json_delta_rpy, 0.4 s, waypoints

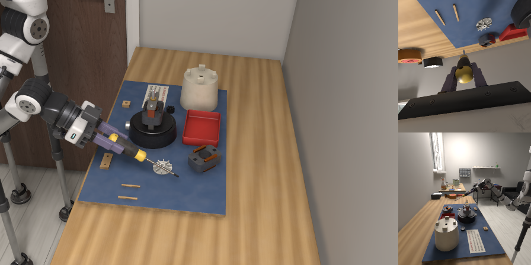R 687 -225 164, 81 28 -51, -33 95 0, 32. Base. Camera 1122 -900 827, -26 75 -61, 92 38 8

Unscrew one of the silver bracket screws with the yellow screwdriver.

{"arm": {"position": {"x": 18.0, "y": 39.5, "z": 73.1}, "rotation": {"roll": 0.5, "pitch": 18.6, "yaw": -6.8}, "grip": 0.00}, "base": {"forward": -0.1, "left": -0.2, "turn_left": 0.0}}
